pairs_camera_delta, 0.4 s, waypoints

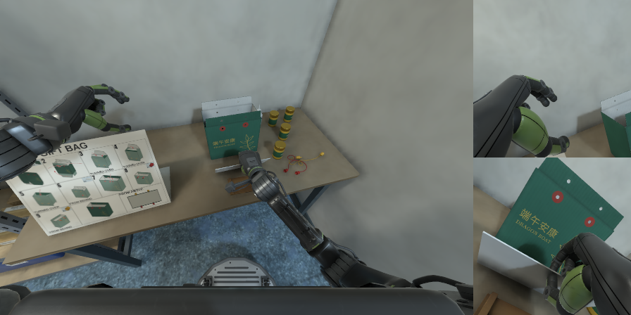R 21 27 669, -16 19 97, -18 -97 16, 0, tips 17 37 106, 20 50 108, 6 44 70, -10 40 62, -21 39 55. L -293 -115 408, 33 -4 94, 17 99 -2, 58, tips 15 -10 124, 24 -83 126, 6 -83 125, -10 -41 66, -22 -39 59. Base. Head 0 50. Camera 1392, 0 -64 -77

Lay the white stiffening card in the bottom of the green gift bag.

R: position x=+0 y=-43 z=-55 rotation rx=-2.5 ry=+0.5 rz=-0.4 thumb thumb_x=+3 thumb_y=+18 thumb_z=-11 index index_x=+4 index_y=-16 index_z=-13 middle middle_x=+0 middle_y=+0 middle_z=-4 ring ring_x=+0 ring_y=+0 ring_z=-3 little little_x=+0 little_y=+0 little_z=-2 | L: position x=+0 y=+0 z=+0 thumb thumb_x=+0 thumb_y=+0 thumb_z=+1 index index_x=+0 index_y=+1 index_z=-1 middle middle_x=+0 middle_y=+1 middle_z=+0 ring ring_x=+0 ring_y=+0 ring_z=-1 little little_x=+0 little_y=+0 little_z=+0 | base forward=+0 left=+0 turn_left=+0.0 | head pan=+0.1 tilt=+0.0
